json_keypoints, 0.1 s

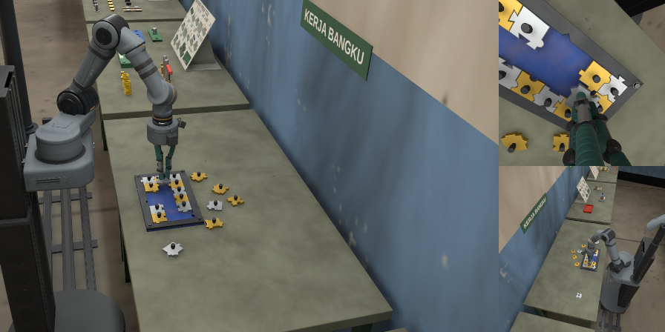R 381 -7 57, 0 0 -100, -99 13 0, 12. Base. Camera 218 -1612 1074, 24 82 -52, 97 -24 6
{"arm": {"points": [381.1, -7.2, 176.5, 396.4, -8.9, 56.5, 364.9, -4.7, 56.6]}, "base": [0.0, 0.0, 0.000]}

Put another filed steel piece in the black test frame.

{"arm": {"points": [381.6, -6.3, 174.5, 391.1, -7.2, 54.5, 371.3, -4.6, 54.6]}, "base": [0.0, 0.1, 0.000]}
